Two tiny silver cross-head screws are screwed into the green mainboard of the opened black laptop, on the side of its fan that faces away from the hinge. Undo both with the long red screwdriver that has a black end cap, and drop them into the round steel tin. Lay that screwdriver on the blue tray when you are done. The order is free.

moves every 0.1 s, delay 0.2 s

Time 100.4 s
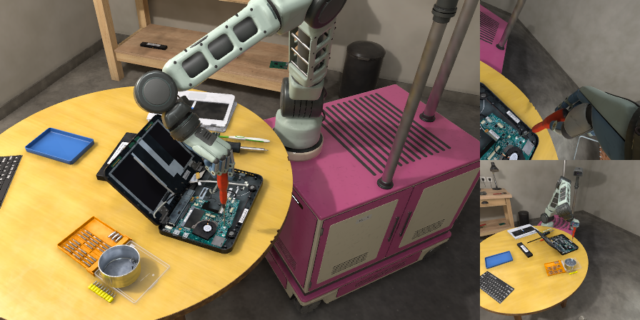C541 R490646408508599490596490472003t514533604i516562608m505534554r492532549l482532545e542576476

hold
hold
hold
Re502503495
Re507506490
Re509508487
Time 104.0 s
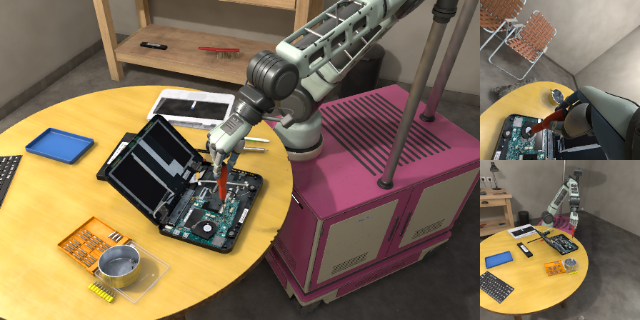C541 R493643409488599498424490436003t514533604i516562608m505534554r492532549l482532545e597576493

Re476485520
Re475486519
Re476488518
Re476489517
Re475490517
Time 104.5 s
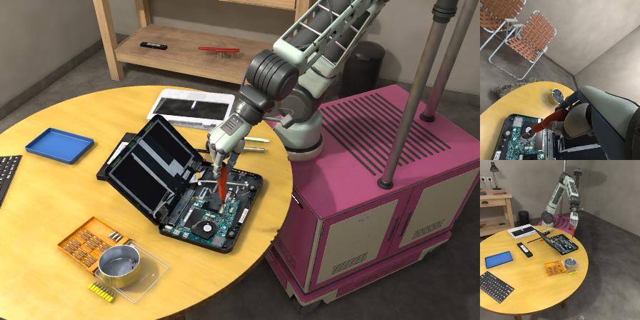C541 R493643409488599499424490436003t514533604i516562608m505534554r492532549l482532545e585569502

Re474491516
R501498501e473492516
R501498500500504500500e490497504
R501499499500511500500e513505488
R502499498500523500500
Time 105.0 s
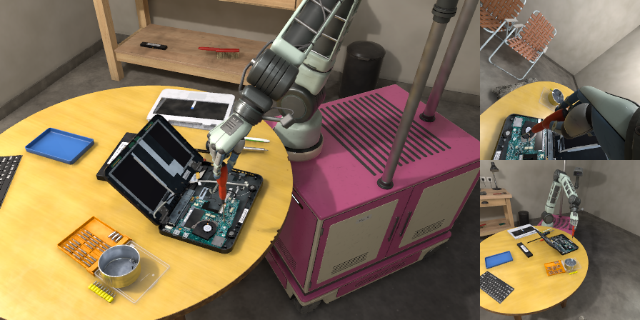C541 R493643409488599499424490436003t514533604i516562608m505534554r492532549l482532545e572564511

R502499498500536499500
R502500497500540500500
R501500497500537500500e534533447
R501500498500530500500e513522463
R500499499500522500500e503514475
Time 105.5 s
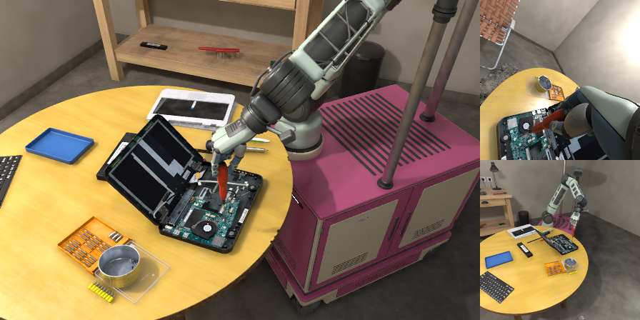C541 R494643408489599504403490479003t514533604i516562608m505534554r492532549l482532545e590574492

R500499500500513500500e504511482
R501499500500507500500e506510487
Re505506493
hold
hold
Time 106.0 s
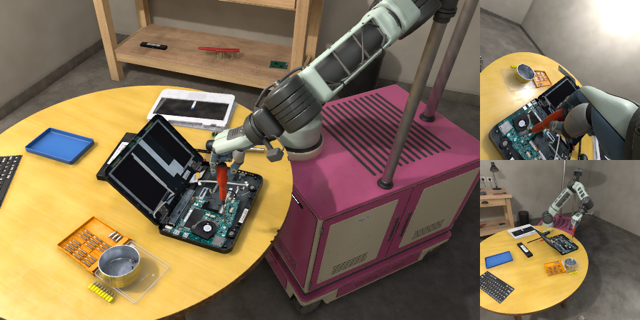C541 R494643408491599507402490516003t514533604i516562608m505534554r492532549l482532545e595583478

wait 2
R501500501
R501501501
R501502501
R501503502
R501502502
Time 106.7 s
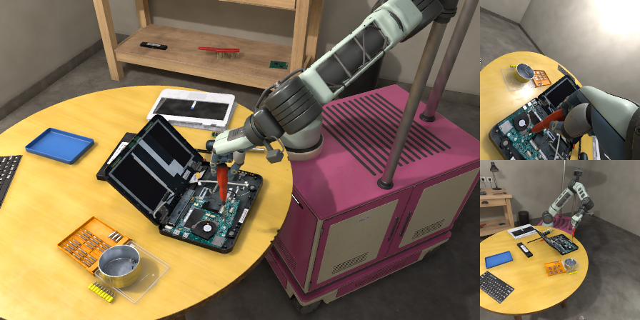C541 R494644408491599507402490516003t514533604i516562608m505534554r492532549l482532545e596584478

R501501501
R500500501
hold
hold
hold
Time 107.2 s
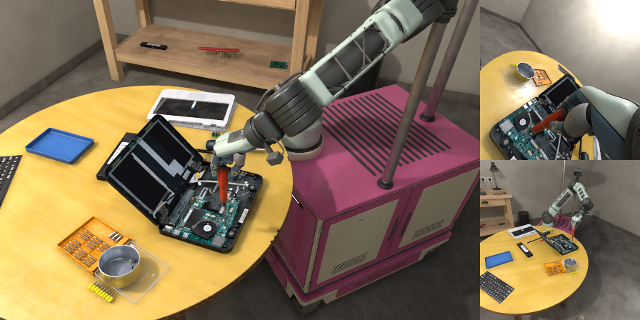C541 R494645408491599507402490516003t514533604i516562608m505534554r492532549l482532545e597584477

hold
R500500500
hold
hold
R501499501
R501500501
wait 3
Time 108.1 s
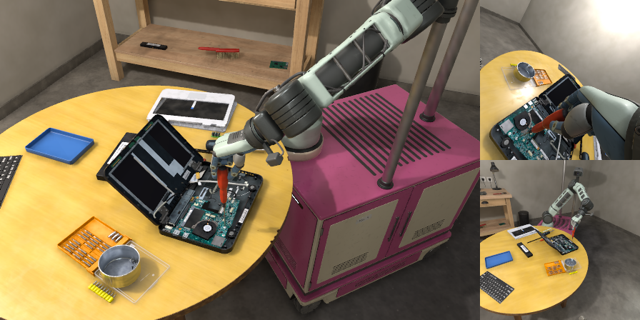C541 R494646408491599507402490516003t514533604i516562608m505534554r492532549l482532545e597584477

hold
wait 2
R500500501
R500501501500499500500
R501501501500497500500
R501501501500494500500
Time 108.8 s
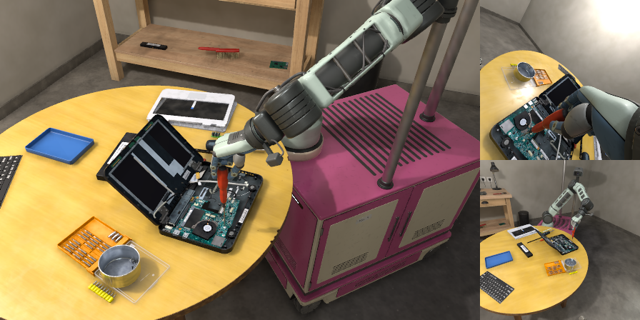C541 R494646408491599507402490516003t514533604i516562608m505534554r492532549l482532545e597584477

R500501501500495500500
R500501502500494500500e492490511
R501501503500489500500
R500500503500483500500
R500500503500479500500
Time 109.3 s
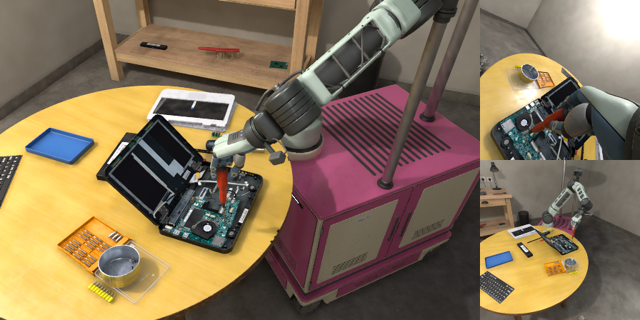C541 R494646408490599507401490508003t514533604i516562608m505534554r492532549l482532545e595582481

R500500503500477500500
R500500503500476500500
R500501503500476500500e468478535
R499500504499477500500
R499500503499477499500
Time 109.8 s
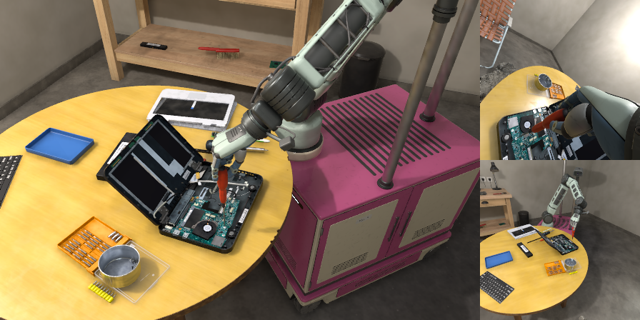C541 R494646409488599503405490470003t514533604i516562608m505534554r492532549l482532545e586571496

R499501502500477499500
R499500503500477500500
R499500503500477500500
R499501502500477500500
R499500502500477500500
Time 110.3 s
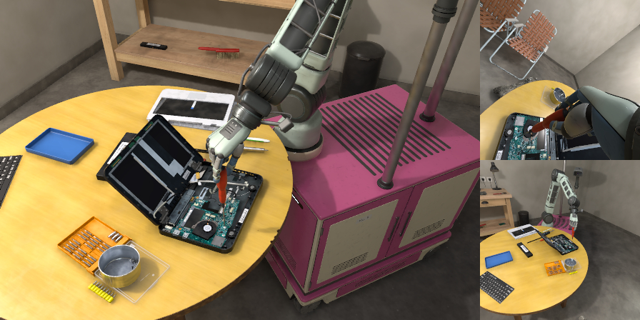C541 R493646410489599498426490433003t514533604i516562608m505534554r492532549l482532545e565562514

R499500503500477500500
R499500502499478499500
R499500501500478499500
R499501501500475500500
R498500501500474500500
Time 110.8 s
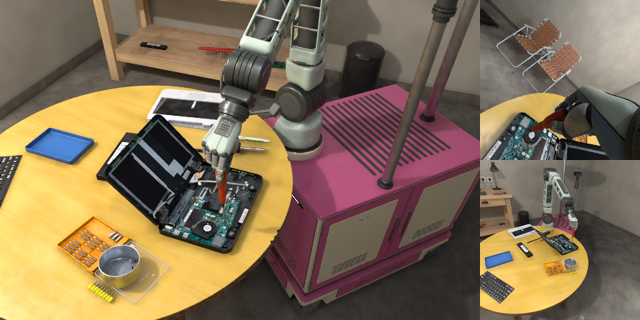C541 R492646410491599493460490409003t514533604i516562608m505534554r492532549l482532545e549561523

R498500500500475500500
R499501499500476500500
R499500499500476500500
R499500499500477500500e500505472
R499501499500477499500
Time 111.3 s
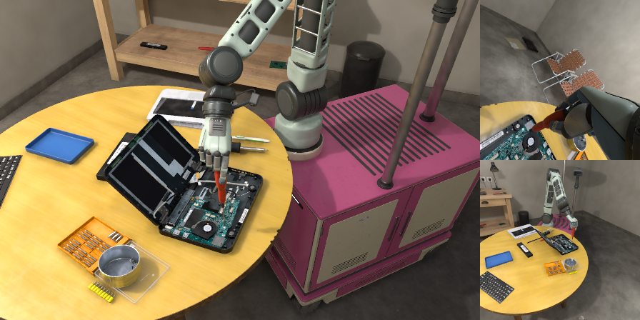C541 R491646410495599490504490401003t514533604i516562608m505534554r492532549l482532545e552562514

R498501499500477499500
R499501499500476500500
R499501499500476500500
R499501498500477499500e490510472
R499501498500477499500
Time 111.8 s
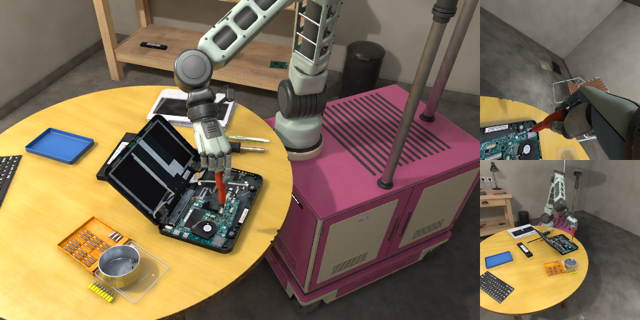C541 R490646410499599488545490412003t514533604i516562608m505534554r492532549l482532545e551565499

R499501499501476500500
R500501498501476500500
R500501498500477500500
R500501498500479500500
R500501498501482499500
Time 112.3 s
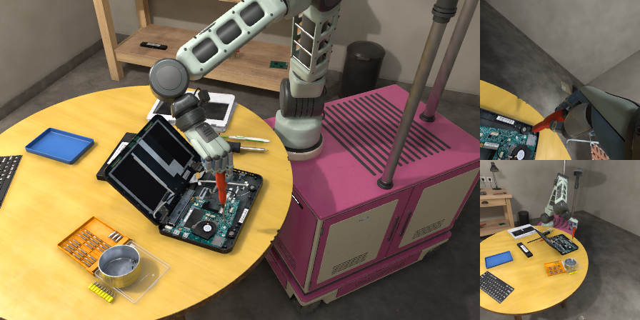C541 R490646409504599489579490439003t514533604i516562608m505534554r492532549l482532545e546571485

R500501499501486499500e491507488
R500501500500491500500
R500501501500495500500
R501501500
hold
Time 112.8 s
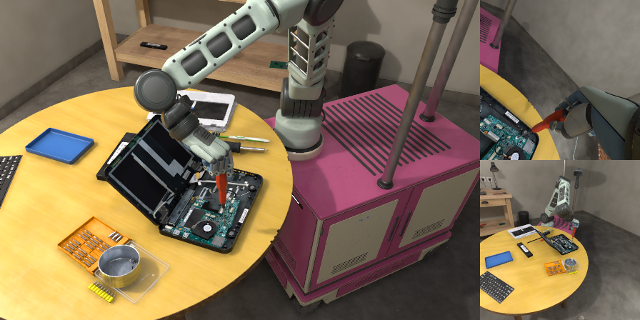C541 R490646408508599491593489465003t514533604i516562608m505534554r492532549l482532545e542575478

hold
hold
Re497499503
Re493497507
Re491496509
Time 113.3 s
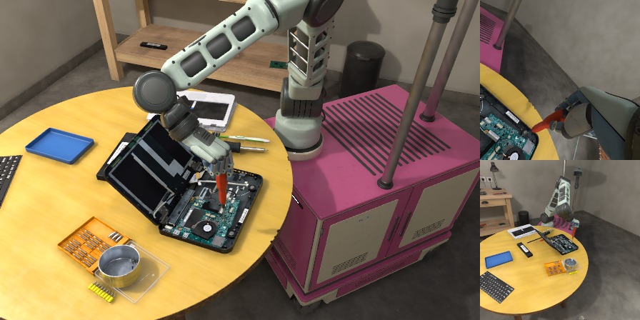C541 R490646408508599491594489466003t514533604i516562608m505534554r492532549l482532545e542575477

R500500501
R501497500
R501494500
R501492501e504500498
R500492501500503500500e507500498
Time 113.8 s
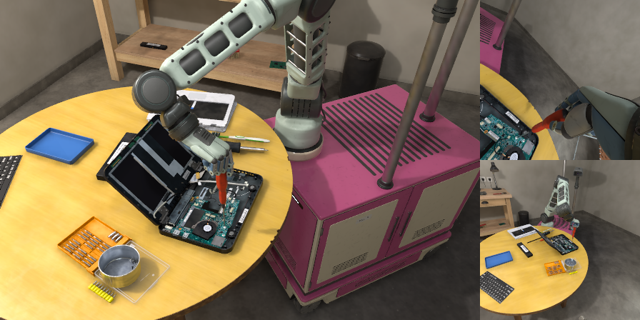C541 R490645408508599491594489466003t514533604i516562608m505534554r492532549l482532545e539574480

R501495501500509500500e511498501
R502497503500519500500e519495506
R503497504500532501500
R503498504500541501500
R503498505500547500500
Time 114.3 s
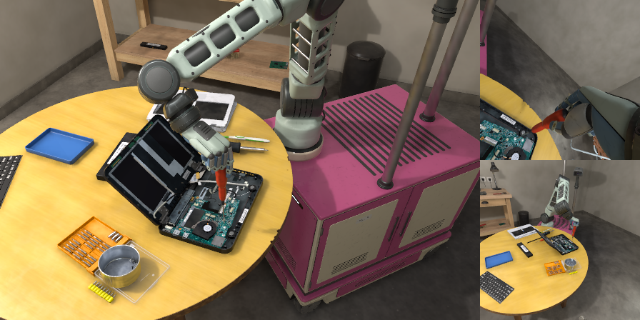C541 R490643408506599490584489447003t514533604i516562608m505534554r492532549l482532545e544573481

R504498504500548500500e514480560
R505498503500545500500e504483563
R505498503500542501500e496487559
R504499501500534501500e492492544
R503498500500526501500e490496530
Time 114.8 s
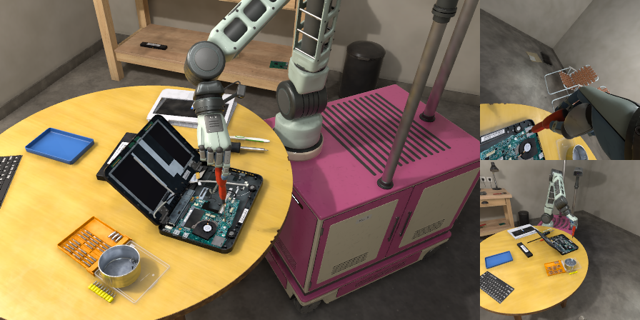C541 R491643410497599490517490402003t514533604i516562608m505534554r492532549l482532545e553563508

R503498500500520501500
R503499500500518500500
R502499499500517500500
R502499499500518500500
R503499499500519500500
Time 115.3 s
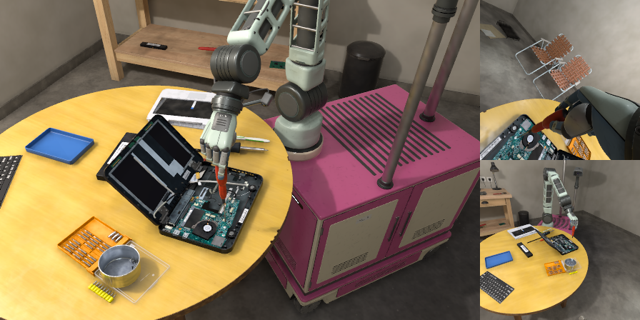C541 R492643410492599493473491404003t514533604i516562608m505534554r492532549l482532545e548561524

R502498500500521500500
R502499500500521501500
R502499499500521501500
R501499499500525500500
R502499498501536500500
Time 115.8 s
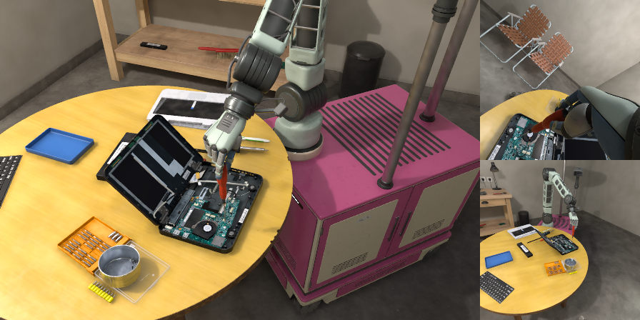C541 R493643410490599496441490420003t514533604i516562608m505534554r492532549l482532545e548560525

R502499497501545500500e545508454
R503499496500548500500e551515443
R502499496500548500500e549522438
R502499496500543500500e539526440
R501500497501538500500e528526446
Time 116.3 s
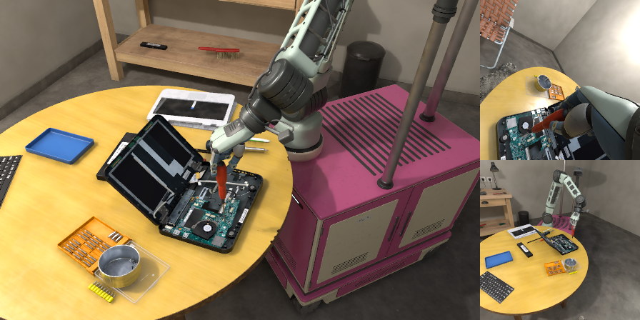C541 R493643409490599504402491481003t514533604i516562608m505534554r492532549l482532545e566564506

R501500498501529500500e516521459
R501500498500520500500
R500499500500511500500
R500499501500505500500
hold
